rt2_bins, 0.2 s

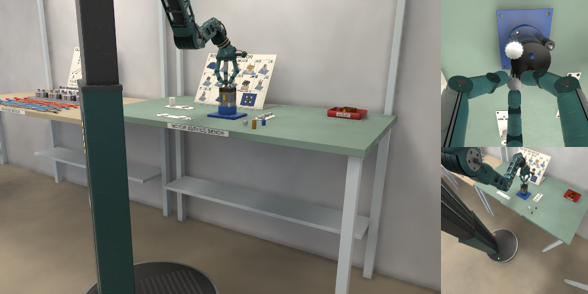R 465 359 1004, 0 0 -100, -100 -6 0, 20, tips 0 -18 151, 16 9 151, -16 9 152. Base. Camera -227 -1204 1166, 38 89 -26, 92 -39 0

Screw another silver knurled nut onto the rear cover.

0 128 128 128 128 128 201 215 128 127 129 130 129 129 127 129 129 128 128 128
